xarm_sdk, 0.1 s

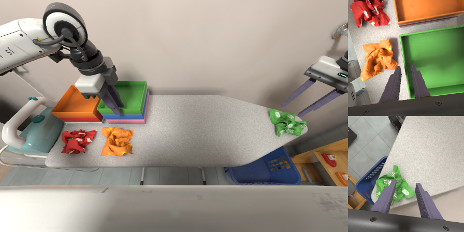R 417 -449 1003, -3 7 -100, 75 66 2, 48. L 421 212 998, 0 0 -100, 100 -1 0, 24. Base. Head 0 55. Camera 142 0 1342, 57 0 -82, 0 -100 0
right.set_servo_cartesian([416.6, -449.2, 1002.6, 178.6, -3.9, 131.3])
right.set_gripper_position(319)
left.set_servo_cartesian([420.8, 212.2, 997.8, 179.9, 0.0, 89.6])
left.set_gripper_position(160)
base.move(0.0, 0.0, 0.0)
head.move(0.0, 54.9)

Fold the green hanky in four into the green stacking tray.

right.set_servo_cartesian([422.5, -446.9, 1001.2, 182.6, -1.2, 136.6])
left.set_servo_cartesian([420.6, 212.3, 1010.7, 179.9, -0.1, 89.6])
base.move(0.2, -0.1, 0.0)
